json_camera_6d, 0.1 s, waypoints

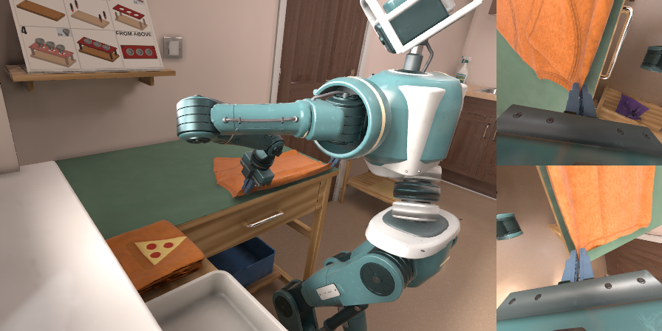R 342 -9 1307, -32 68 66, -53 -70 48, 5. L -5 75 1051, -33 68 65, 51 71 -48, 4. Base. Camera 516, 7 -92 -39
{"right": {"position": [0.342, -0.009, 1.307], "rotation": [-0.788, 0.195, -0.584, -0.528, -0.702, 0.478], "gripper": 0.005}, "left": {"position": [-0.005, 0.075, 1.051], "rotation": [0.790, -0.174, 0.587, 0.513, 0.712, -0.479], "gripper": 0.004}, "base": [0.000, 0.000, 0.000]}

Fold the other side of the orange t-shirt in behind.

{"right": {"position": [0.342, -0.006, 1.308], "rotation": [-0.789, 0.199, -0.582, -0.533, -0.694, 0.485], "gripper": 0.005}, "left": {"position": [-0.005, 0.078, 1.051], "rotation": [0.790, -0.176, 0.587, 0.519, 0.702, -0.488], "gripper": 0.000}, "base": [0.000, 0.000, 0.000]}
